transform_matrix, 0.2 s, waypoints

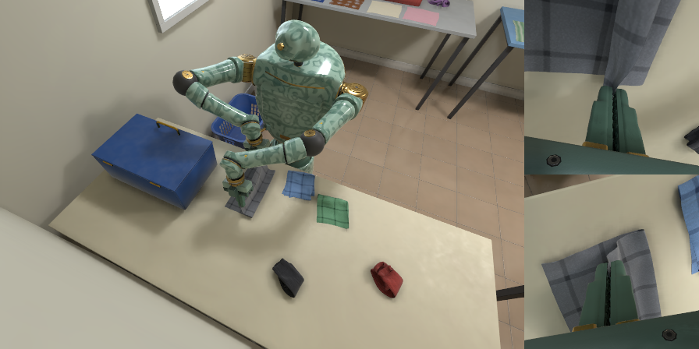R 369 -33 73, 0 28 -96, 0 96 28, 2. L 605 -18 64, 23 25 -94, -1 97 25, 2. Base. Camera 990 243 960, -51 -23 -83, -42 91 1
right matrix: -1.000 -0.005 -0.001 0.369 -0.005 0.959 0.282 -0.033 -0.001 0.282 -0.959 0.073; gripper: 0.002
left matrix: -0.972 -0.008 0.235 0.605 0.052 0.967 0.248 -0.018 -0.229 0.254 -0.940 0.064; gripper: 0.002
base: 0.000 0.000 0.000

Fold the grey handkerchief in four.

right matrix: -1.000 -0.005 0.000 0.369 -0.004 0.946 0.324 -0.043 -0.001 0.324 -0.946 0.059; gripper: 0.000
left matrix: -0.970 -0.010 0.241 0.606 0.060 0.958 0.280 -0.026 -0.234 0.286 -0.929 0.052; gripper: 0.000
